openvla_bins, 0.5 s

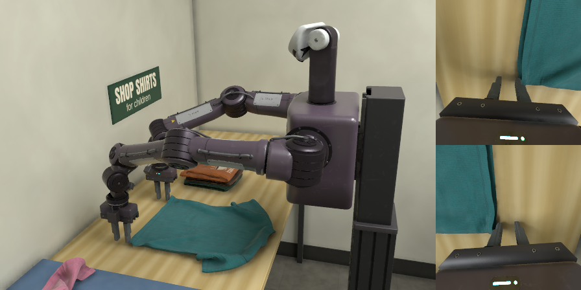R -211 199 1616, 3 94 34, -95 -8 30, 26. L -308 299 1350, 3 94 35, 95 9 -31, 29. Base. Camera 1539, -4 -94 -35

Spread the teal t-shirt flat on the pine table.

124 122 128 132 125 136 68 124 122 127 131 125 136 68 128 128 128
